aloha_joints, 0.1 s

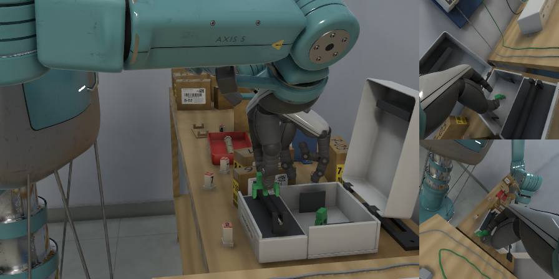R joints 78 35 -78 75 111 -78 -77, 494 -147 193, 0 0 -100, -36 93 0, 0, tips 16 36 124, 16 58 125, 7 45 63. L joints 52 21 -64 94 20 -75 55, 535 67 114, 0 0 -100, -99 12 0, 13, tips 15 -27 124, 15 -67 125, 6 -43 71. Torso joints 335. Base. Camera 554 -715 422, -22 93 -30, 97 22 -2
[0.910, 0.370, -1.122, 1.634, 0.346, -1.311, 0.964, 0.13, 0.015, -0.027, 0.124, 0.015, -0.067, 0.125, 0.006, -0.043, 0.071, 1.356, 0.611, -1.354, 1.305, 1.936, -1.354, -1.346, 0.00, 0.016, 0.036, 0.124, 0.016, 0.058, 0.125, 0.007, 0.045, 0.063, 0.335, 0.000, 0.000, 0.000]

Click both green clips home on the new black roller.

[0.959, 0.416, -1.130, 1.508, 0.540, -1.078, 0.668, 0.13, 0.015, -0.027, 0.124, 0.016, -0.066, 0.125, 0.006, -0.043, 0.073, 1.356, 0.610, -1.354, 1.305, 1.936, -1.354, -1.347, 0.00, 0.017, 0.048, 0.120, 0.018, 0.047, 0.121, 0.007, 0.045, 0.063, 0.335, 0.000, 0.000, 0.000]
